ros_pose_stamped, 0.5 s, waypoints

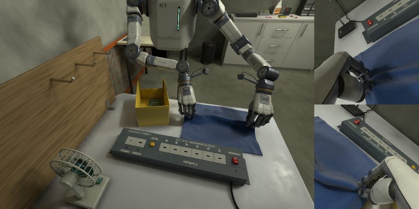R 398 172 765, 5 16 -99, 97 21 8, 0, tips 17 37 125, 25 50 126, 5 53 126, -12 47 122, -28 49 109. L 393 421 760, 7 -13 -99, -100 -1 -7, 0, tips 17 -43 121, 22 -59 125, 4 -56 125, -12 -53 121, -27 -55 109. Camera 959 167 1259, -75 -22 -62, -25 97 -3
right_pose: {position: {x: 0.3977, y: 0.1723, z: 0.7651}, orientation: {x: -0.625, y: -0.776, z: -0.078, w: 0.030}}
right_gripper: {position: 0.0000}
right_thumb: {thumb_x: 0.0167, thumb_y: 0.0375, thumb_z: 0.1253}
right_index: {index_x: 0.0248, index_y: 0.0502, index_z: 0.1257}
right_middle: {middle_x: 0.0046, middle_y: 0.0526, middle_z: 0.1259}
right_ring: {ring_x: -0.0120, ring_y: 0.0471, ring_z: 0.1220}
right_little: {little_x: -0.0277, little_y: 0.0494, little_z: 0.1087}
left_pose: {position: {x: 0.3932, y: 0.4214, z: 0.7599}, orientation: {x: 0.708, y: -0.702, z: 0.071, w: 0.023}}
left_gripper: {position: 0.0000}
left_thumb: {thumb_x: 0.0170, thumb_y: -0.0430, thumb_z: 0.1214}
left_index: {index_x: 0.0216, index_y: -0.0587, index_z: 0.1254}
left_middle: {middle_x: 0.0044, middle_y: -0.0563, middle_z: 0.1247}
left_ring: {ring_x: -0.0124, ring_y: -0.0528, ring_z: 0.1213}
left_little: {little_x: -0.0274, little_y: -0.0547, little_z: 0.1093}

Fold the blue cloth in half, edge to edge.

right_pose: {position: {x: 0.4454, y: 0.1718, z: 0.8385}, orientation: {x: -0.619, y: -0.775, z: -0.122, w: 0.002}}
right_thumb: {thumb_x: 0.0177, thumb_y: 0.0650, thumb_z: 0.1137}
right_index: {index_x: 0.0194, index_y: 0.0363, index_z: 0.1196}
right_middle: {middle_x: 0.0049, middle_y: 0.0453, middle_z: 0.1223}
right_ring: {ring_x: -0.0120, ring_y: 0.0470, ring_z: 0.1220}
right_little: {little_x: -0.0277, little_y: 0.0493, little_z: 0.1087}
left_pose: {position: {x: 0.4385, y: 0.4229, z: 0.8340}, orientation: {x: 0.690, y: -0.715, z: 0.110, w: 0.030}}
left_gripper: {position: 0.0003}
left_thumb: {thumb_x: 0.0176, thumb_y: -0.0570, thumb_z: 0.1154}
left_index: {index_x: 0.0200, index_y: -0.0469, index_z: 0.1211}
left_middle: {middle_x: 0.0046, middle_y: -0.0518, middle_z: 0.1227}
left_ring: {ring_x: -0.0124, ring_y: -0.0527, ring_z: 0.1213}
left_little: {little_x: -0.0274, little_y: -0.0538, little_z: 0.1093}
